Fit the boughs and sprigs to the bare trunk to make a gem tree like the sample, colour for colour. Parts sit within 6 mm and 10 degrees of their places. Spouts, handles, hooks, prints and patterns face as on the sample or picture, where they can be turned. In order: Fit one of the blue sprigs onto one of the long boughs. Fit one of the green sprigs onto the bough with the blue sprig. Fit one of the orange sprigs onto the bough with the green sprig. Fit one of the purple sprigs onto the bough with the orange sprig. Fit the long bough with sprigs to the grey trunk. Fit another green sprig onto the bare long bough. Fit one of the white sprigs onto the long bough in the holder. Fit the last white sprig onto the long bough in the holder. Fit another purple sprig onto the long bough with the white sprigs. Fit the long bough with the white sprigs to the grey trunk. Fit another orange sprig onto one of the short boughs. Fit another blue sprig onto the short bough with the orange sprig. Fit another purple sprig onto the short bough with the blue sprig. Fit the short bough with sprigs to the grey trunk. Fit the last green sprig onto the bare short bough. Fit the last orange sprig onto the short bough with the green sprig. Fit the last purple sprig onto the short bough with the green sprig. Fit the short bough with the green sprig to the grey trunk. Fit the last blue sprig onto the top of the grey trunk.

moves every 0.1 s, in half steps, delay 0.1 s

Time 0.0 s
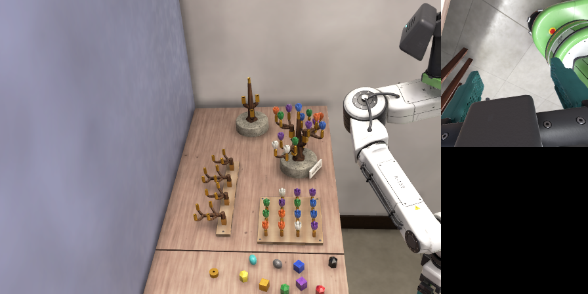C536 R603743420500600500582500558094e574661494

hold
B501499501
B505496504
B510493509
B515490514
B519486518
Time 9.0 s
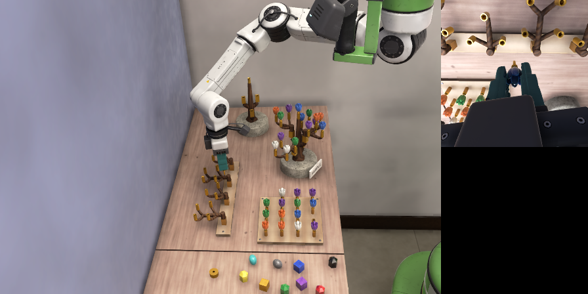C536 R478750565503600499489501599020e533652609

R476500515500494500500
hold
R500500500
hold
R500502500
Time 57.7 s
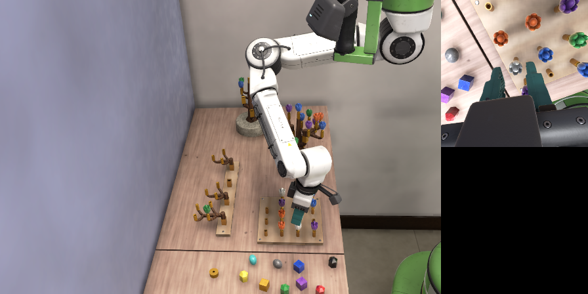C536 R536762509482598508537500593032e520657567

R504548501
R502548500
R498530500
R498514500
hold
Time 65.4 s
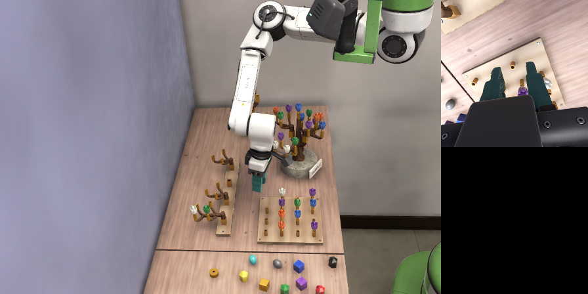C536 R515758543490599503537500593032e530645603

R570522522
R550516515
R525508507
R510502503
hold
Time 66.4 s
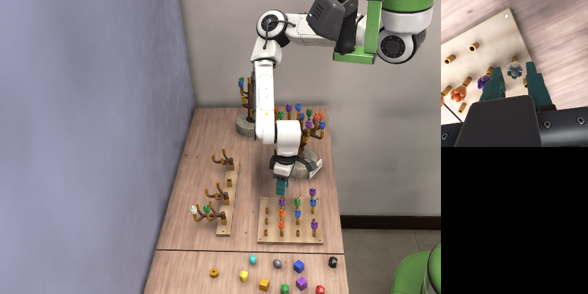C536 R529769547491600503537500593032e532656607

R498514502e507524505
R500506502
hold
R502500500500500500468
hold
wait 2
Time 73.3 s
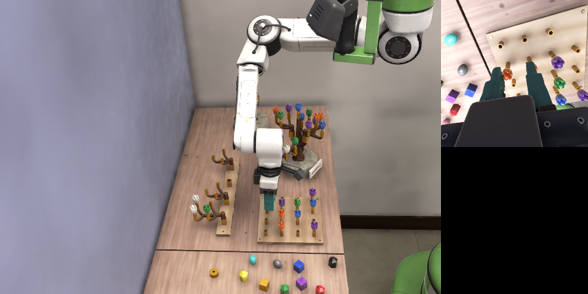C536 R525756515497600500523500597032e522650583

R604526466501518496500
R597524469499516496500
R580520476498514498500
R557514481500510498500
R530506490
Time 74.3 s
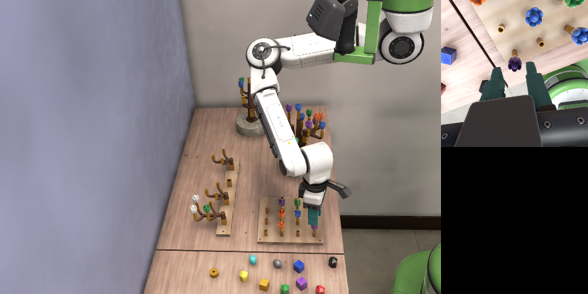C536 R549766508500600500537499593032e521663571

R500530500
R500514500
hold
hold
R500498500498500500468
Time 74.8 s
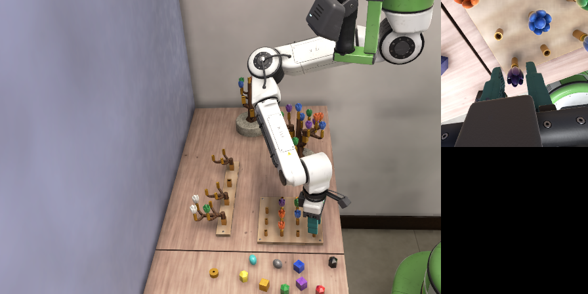C536 R549771508500600500537499593032e521666570

hold
hold
hold
hold
hold
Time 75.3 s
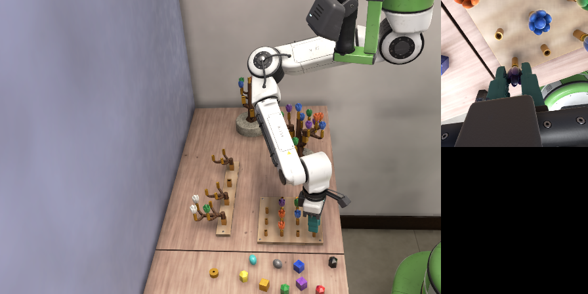C536 R549771508500600500537500593020e522666571

R502496500
R502476500
R498452502
R492434503500496500500
R477426507500492500500
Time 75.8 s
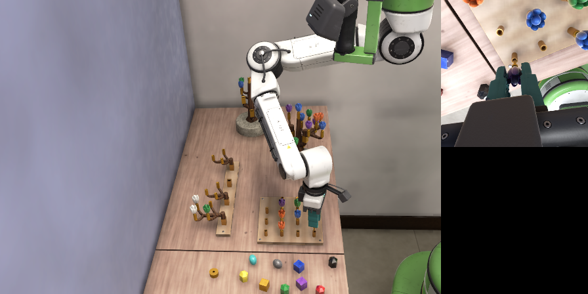C536 R548763508500600499536500593020e521659572

R451434518500486498500
R426448526500484498500
R411464532500482498500
R405476534500482500500
R400484537500482500500
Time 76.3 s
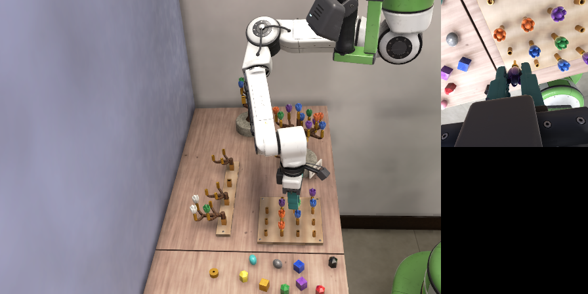C536 R529750515501600500522500598020e522646583

R400490537500482500500
R400494537500482500500
R400496535500482498500
R400498537502482498500
R400500535500482500500
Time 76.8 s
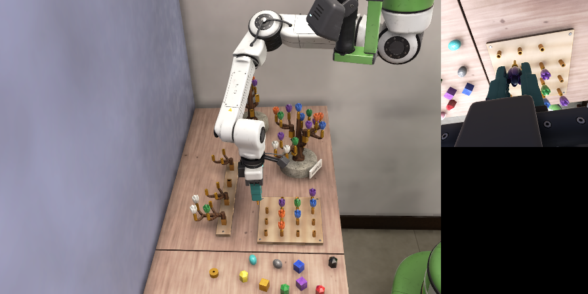C536 R502749524503600501506499600020e524648590

R400502535500482500500
R402504537500482500500
R405504534500482500500
R411502532502482500500
R430502525502486502500
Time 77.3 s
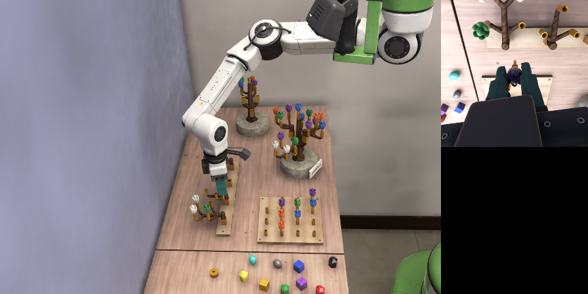C536 R476749533504600501490499599020e524655588

R451502518500490502500
R475502509
R492500503
hold
hold
R500516502498502500500
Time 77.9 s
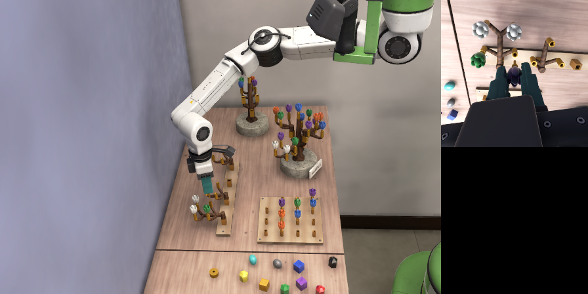C536 R470750536503600501485499599020e523657586

R498532502496504499500
R500534502
R500522500
R502520500
R502524500
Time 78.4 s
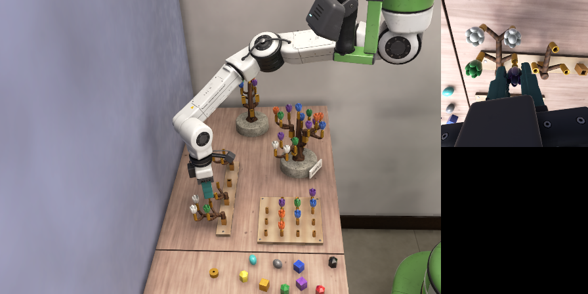C536 R470756536504600499487501599020e524662585

R502524502
R502520502
R502514500
R502508500
hold
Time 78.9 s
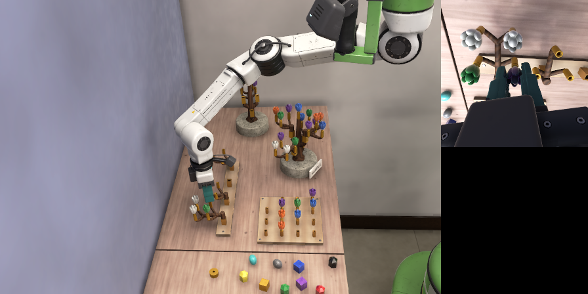C536 R470760536503600499487501599020e524664584

hold
R502502500499500504500
R502498498499500506512
R502496498
hold
hold
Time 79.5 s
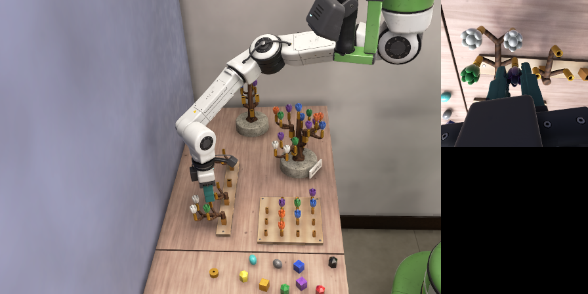C536 R470759536501600499487501599020e524663586

hold
hold
R500496500
R500476500
R502456502500502500495
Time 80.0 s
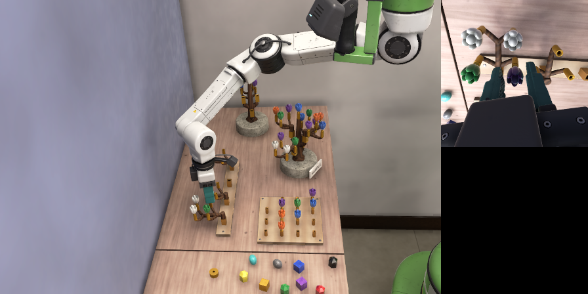C536 R470758536501600499487501599032e524662586

R515454508500506500500
R531470512500510498500
R545500510502514498500
R550528501502518498500
R535550479500520498500
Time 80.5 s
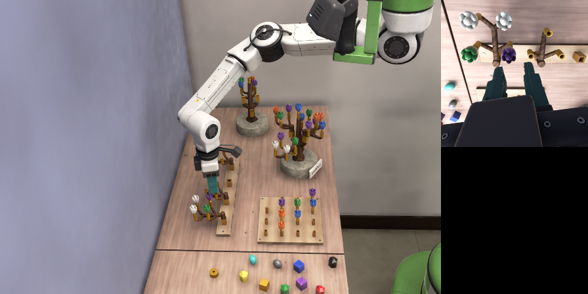C536 R477753538501600500495500600027e525657593

R514558457501522496500
R497550449501518496500
R487532460500514498500
R489514478
R497504492
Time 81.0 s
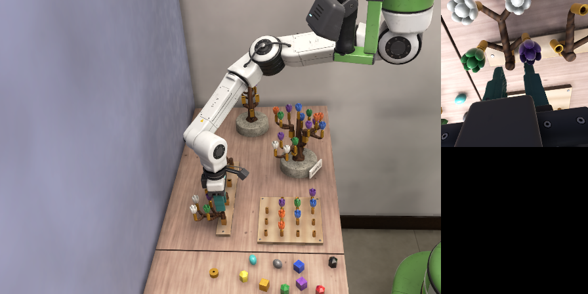C536 R478764528504600500512500599027e524665582

hold
hold
R500520500
R500540500500500502500
R500542500
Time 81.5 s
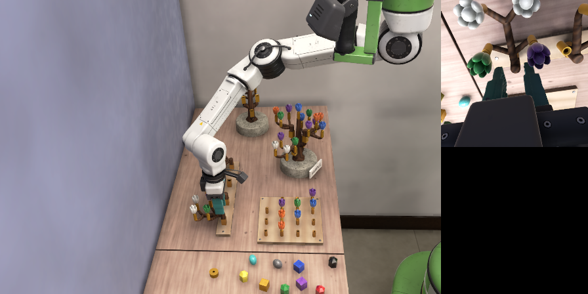C536 R478767528503600500511500599027e524668581

R500528500
R502516500
hold
hold
R500498500500500500473
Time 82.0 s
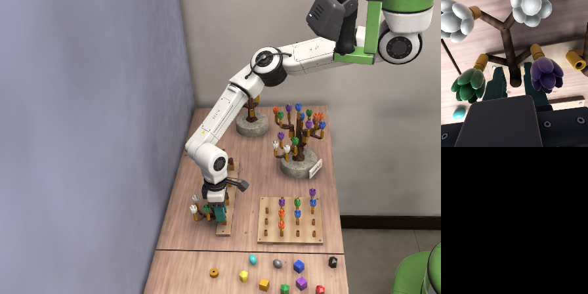C536 R478773528503600500511500599027e524671580

hold
hold
hold
hold
hold
R500494500
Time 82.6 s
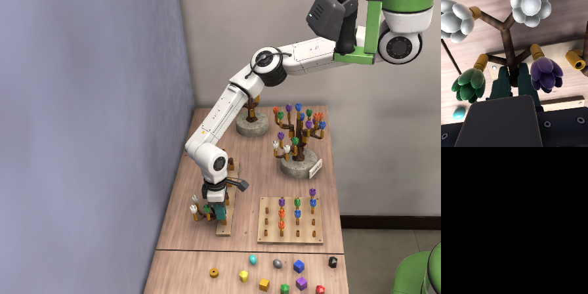C536 R478773528503600500512500599014e524671580

R500472500
R500448500500502500500
R503440506500512500500e495452522
R504448517500524500500e498454526
R506464527500534500500
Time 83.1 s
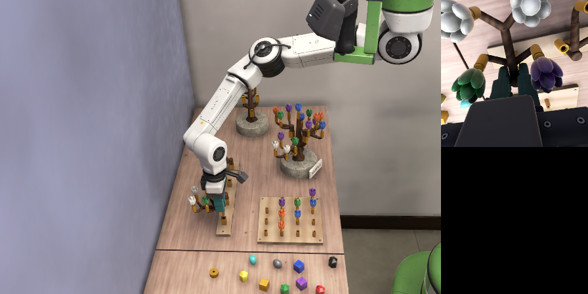C536 R479761530503600499523500597014e524662584

R510476532500538500500
R511484536500540500500
R511486538500540500500
R511490538500538500500
R511492538500538500500
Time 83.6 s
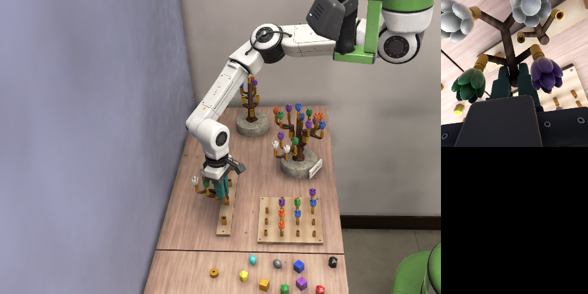C536 R481758539502600498553500585014e526657594

R509490538500540500500
R509490538500540500500
R511492538502538500500
R513492538502538500500
R511492538500538502500
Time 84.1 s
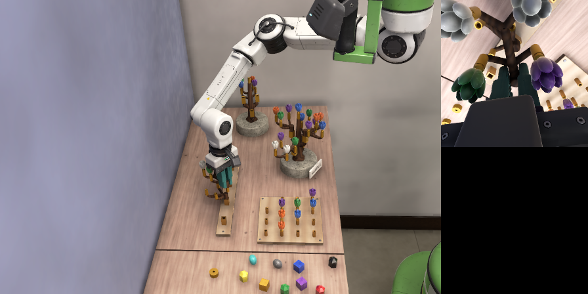C536 R484756549502600498580500560014e530653602

R509492540500540502500
R511494538500540500500
R511494538502538498500
R511494540502538500500
R511492540500540500500
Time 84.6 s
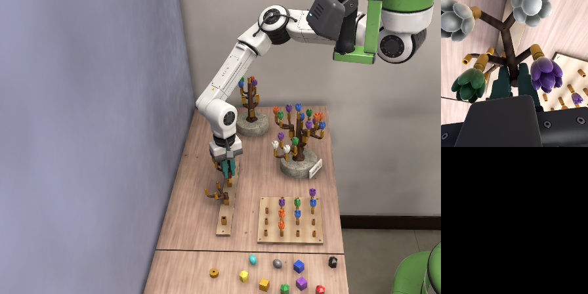C536 R486754559500600498596500528014e534650610

R511492540500540500500
R511494538500538500500
R511494538502538500500
R513494540502540500500
R511494538500540500500
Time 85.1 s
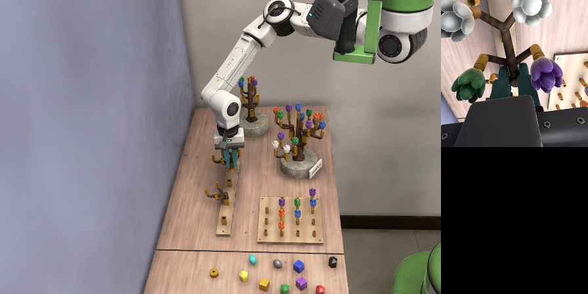C536 R490753571499600498599501488014e539647617

R511494538500538500500e517482521
R511494538500538500500e516490518
R511494540502538498500e528506532
R511496540500540498500e528508532
R511496540500540500500
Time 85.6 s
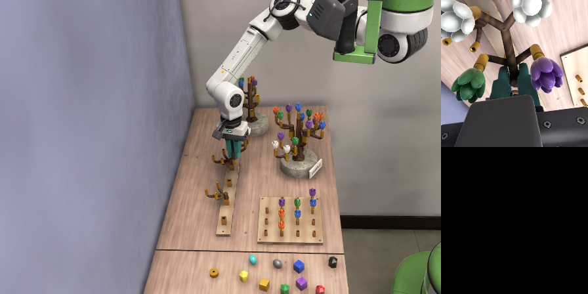C536 R492752580499600498590500457014e545646624

R511494540502538500500
R513496538502538500500
R511494538500540500500
R511494538500540500500
R511496540500538498500
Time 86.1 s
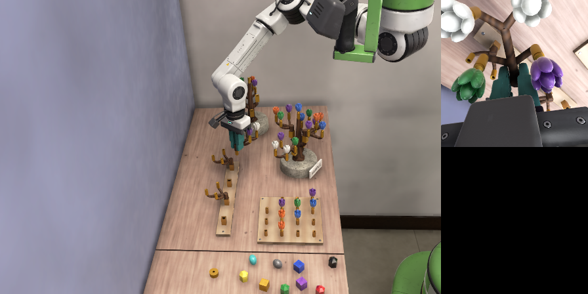C536 R495751590499600499569500427014e550643629

R513496538500538498500
R513496540500540500500
R511494538502538500500e526500520
R511494540502538500500e533510525
R511494538500538498500
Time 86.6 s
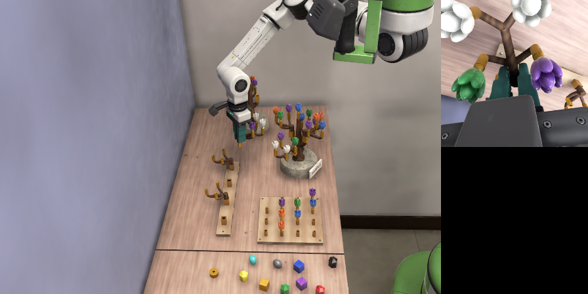C536 R498750602499600500536501407014e557644635

R511494540500540498500
R511496538500540500500
R511496538500540500500
R511496540500538500500
R511496538500538500500
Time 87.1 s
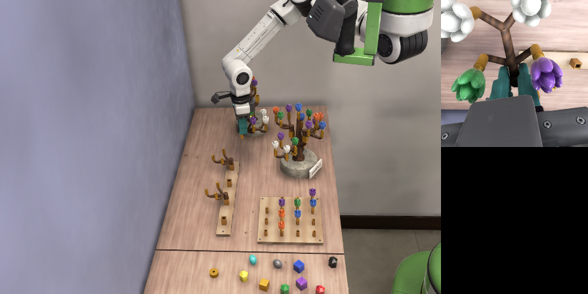C536 R500749611499600500503500400014e563643639

R513496538500540500500
R513496538500540498500
R511496540500538498500
R511496540500538500500
R511496538500538500500e528508516
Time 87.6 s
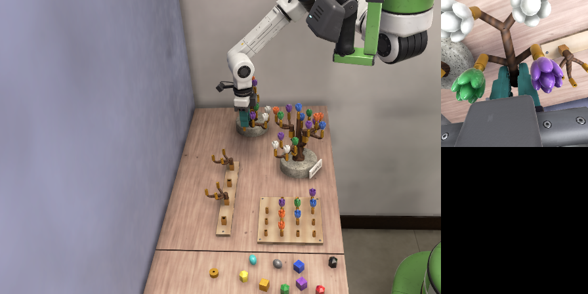C536 R503748621499600500468500405014e568641641

R513496538500540500500e528516516
R513496538500540500500e526512514
R511496540500538500500e519502509
R511494538500538500500e519500509
R511496538500540498500e515498506
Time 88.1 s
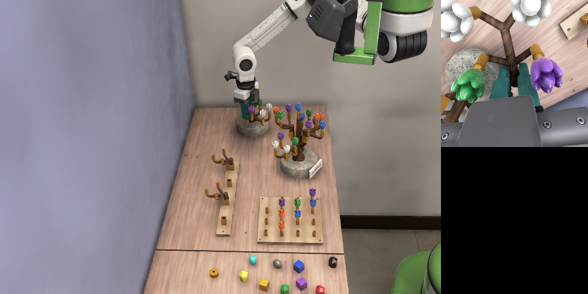C536 R506748632499600501436500423014e574644645

R511494538500540500500e513496506
R511496538498538500500e513498506
R511494540498538500500e515496506
R511498538500540500500e515502506
R511496538500540500500e517500506
